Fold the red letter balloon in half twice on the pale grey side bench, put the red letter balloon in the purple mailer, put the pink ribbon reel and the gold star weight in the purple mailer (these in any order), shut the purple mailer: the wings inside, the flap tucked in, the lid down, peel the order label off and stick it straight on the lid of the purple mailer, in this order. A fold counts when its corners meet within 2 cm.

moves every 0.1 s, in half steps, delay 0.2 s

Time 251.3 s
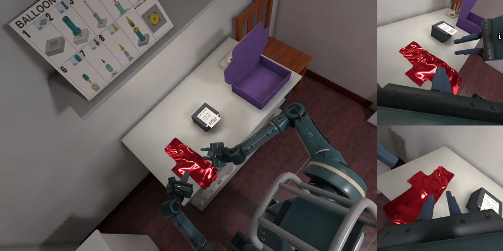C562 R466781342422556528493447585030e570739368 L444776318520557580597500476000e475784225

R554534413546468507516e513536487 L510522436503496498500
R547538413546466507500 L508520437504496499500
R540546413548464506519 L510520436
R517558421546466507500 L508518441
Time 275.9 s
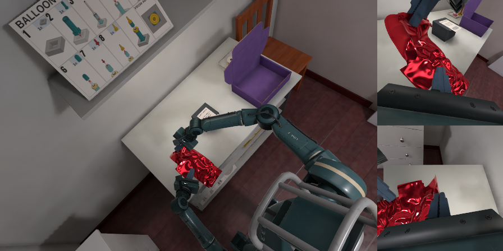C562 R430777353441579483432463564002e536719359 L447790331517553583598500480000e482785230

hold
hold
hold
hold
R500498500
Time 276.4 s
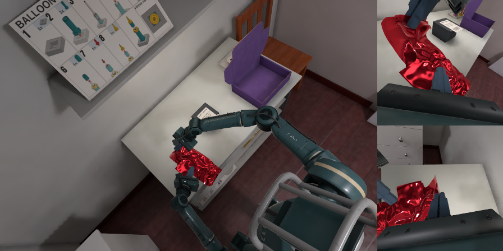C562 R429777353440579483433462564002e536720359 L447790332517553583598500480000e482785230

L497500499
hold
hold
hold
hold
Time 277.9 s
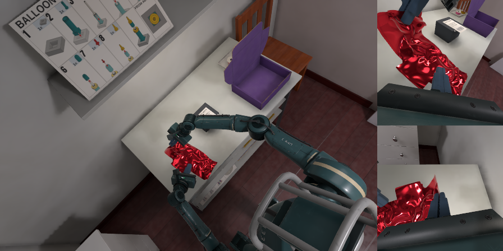C562 R422778360440578484433461563002e527724351 L444791336517556581598500480000e479783235

hold
hold
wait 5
R501502502 L499510520
R503502505 L498520540
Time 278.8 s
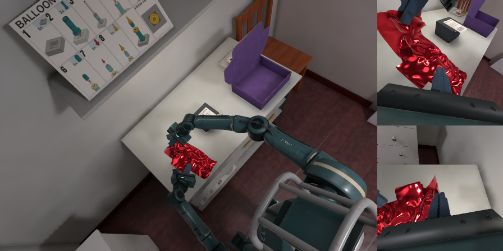C562 R422778360439578484433461563002e527724351 L443791336517556581598500480000e479783235

R504504507 L499524549502500499500
R505504504 L495524547
R504504502 L494526538503500501500
R505506504 L490528528503500501500
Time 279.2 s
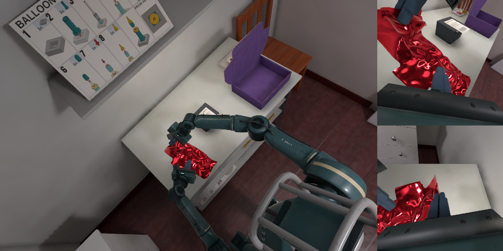C562 R422778361439578484433461563002e528724351 L443795343517555581598499480000e478780241

R508508504 L489528519
R507508503 L487530513
R507508503 L488528511503498501500
R507508503 L490528510
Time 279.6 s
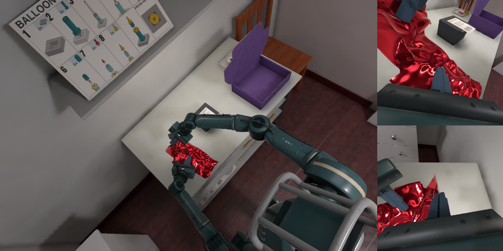C562 R424779362439578484433461563002e529725352 L441801349517554582598500480000e477778245

R508508502 L491526508
R507508500 L491526508
R507506500 L491526508
R507506500 L490524507
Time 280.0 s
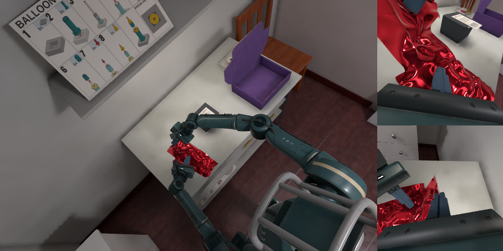C562 R425781362439578484433461563002e530725353 L439806351517553583598500480000e476777246

L493514504
hold
hold
hold
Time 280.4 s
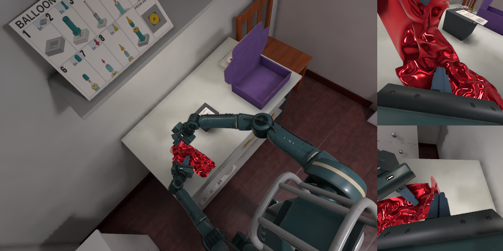C562 R426782362439578484433461563002e532726354 L438810352517553583598500480000e475775248

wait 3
R516494484e522480521
R534488468499500498500
R544488461502500499500
R542492459
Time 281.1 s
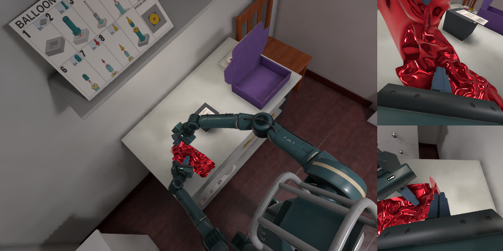C562 R428781360439578484433461563002e536722358 L437810352517553583598500480000e475776248

R541498460505500504500
R542504462507500507500 L499502498
R540510463510500510500 L498500494
R539514464511500512500 L498500489
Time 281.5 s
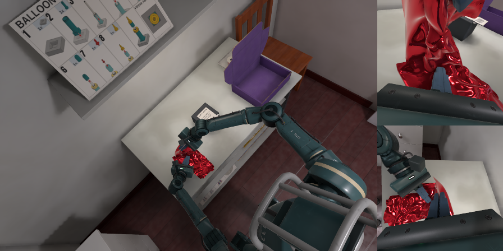C562 R437780352438577487434458562002e545717365 L438810352517553583598500480000e475776248

R537518465515500514500 L495498482
R534522468517498518500 L493496471
R532526469521498520500 L491494462
R532528469523500523500 L491494455e496516462
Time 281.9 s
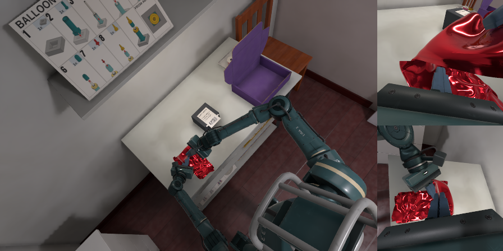C562 R445783344430571493439446558002e552717368 L437809349516553583598500481000e475778245

R527526472524500525500 L489494445
R526530475525500526500 L486494432
R524534479526502528500 L483492425
R524536479526500528500 L483492417
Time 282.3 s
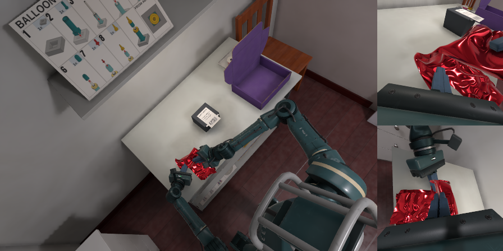C562 R452789338420559503449428547002e561735368 L435808339516553583598500481000e475782235

R518530480521500524500 L485492428
R513522487516500516500 L490494449
R508514494508500509500 L494498473
L498500489
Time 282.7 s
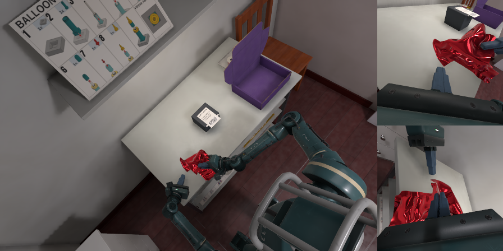C562 R457795333410543512463414535002e569751362 L432806323516553583598500481000e476785224

R500502500501500502500
hold
hold
hold
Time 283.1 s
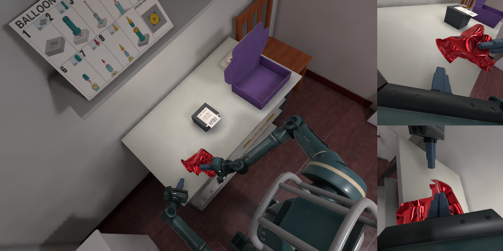C562 R458797333409540513466412532002e570753362 L431806321516553583598500481000e476785223

hold
hold
L507496510500502500500
L512492521500504500500
L520488533500504500500
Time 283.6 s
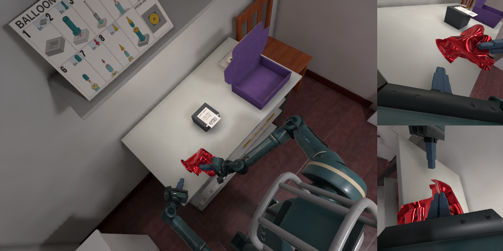C562 R457797333409540513466412532002e570753362 L431806321517553583598500480000e476785224

L524488539500504500500
L526494543500506500500
L524500542497506499500
L521506539497506499500
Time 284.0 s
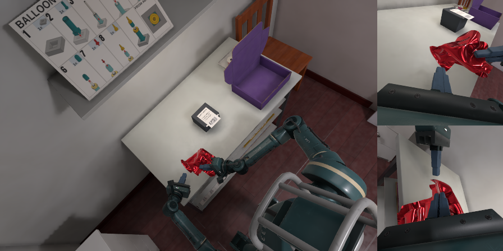C562 R457796333409540513466412532002e570753362 L436804329520553582597500477000e476783229

L516510535498504501500
L512518525
L507522514
L506526508
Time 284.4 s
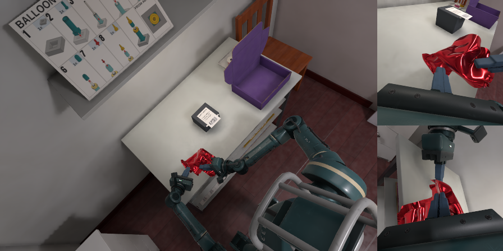C562 R457796333409540513466412532002e570752362 L440806336522555581596500473000e476782235

L503524508
L493516507
L482506505500502500500
L476504504
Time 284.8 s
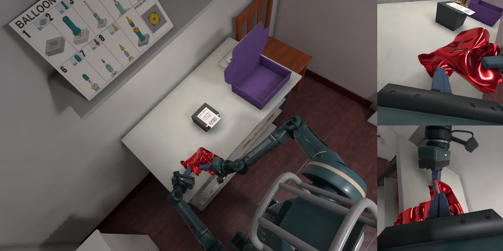C562 R457796333409540513466412532002e570752362 L440810338522554581596500473000e476781236

L476504504498502501500
L478504503
L476504504498502501500
L476504504
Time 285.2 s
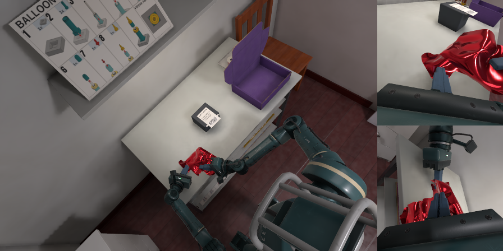C562 R457796333409540513466412532002e570753362 L435810339524554581596500472000e472779239

L476504504497502499500
L476504504
L479504505500502500500
L487504502
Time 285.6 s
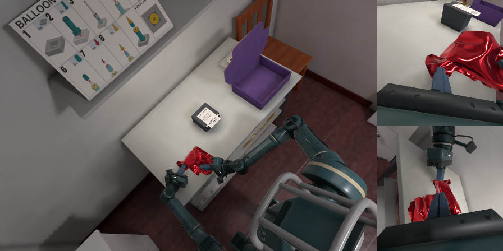C562 R458796333409540513466412532002e570753362 L431810340525554580596499471000e468775242

hold
hold
hold
R503508498505500504500
R506518494508500509500
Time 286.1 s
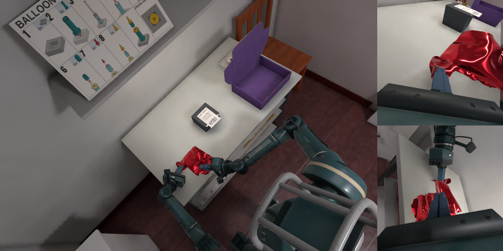C562 R458796333409540513466412532002e570753362 L429810341526554580595500470000e467774243

R506524491511500512500
R506524491511500512500
R509524492512500511500
R509522492510500510500
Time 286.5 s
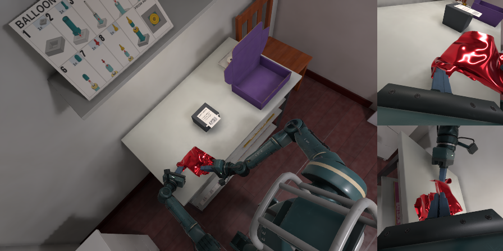C562 R459800331407533515472408527002e572759357 L429810341525554580595500470000e467774243

R506514494506500506500
R502506496502500503500
R500500500
hold
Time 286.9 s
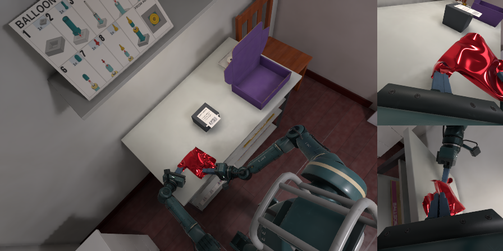C562 R460804330405526517477405521002e574763354 L429810341525554580595500470000e467774243

hold
R501510502
R504520502
R504526499e499506496
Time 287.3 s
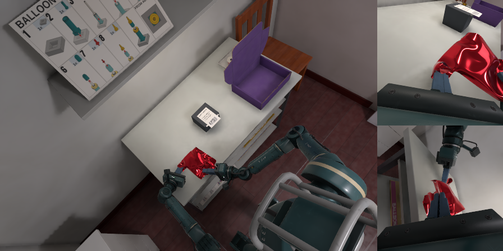C562 R460804330405526517478405521002e575764354 L429810341525554580595500470000e467774243

R504524499 L498504497
R503516501 L491502480
L486498461
L483490454497500499500
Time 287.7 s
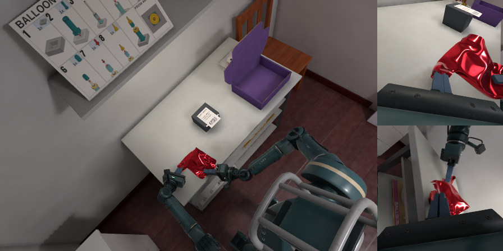C562 R461809330405526517478405521002e575765353 L429810339525554580595500470000e467775242

R502502499 L483482461496500501500
L485462481494500502500
L489446502491500504500
L495442521489500505500
